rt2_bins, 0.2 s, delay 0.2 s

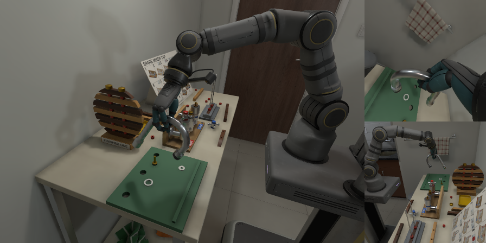R 475 290 226, -5 1 -100, 32 95 -1, 0, tips 12 35 104, 19 39 104, 5 42 104. Base. Camera 303 693 493, 27 -83 -49, -94 -34 6

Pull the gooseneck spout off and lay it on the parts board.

0 129 130 109 128 128 128 254 128 128 128 128 128 128 128 128 128 128 128 128
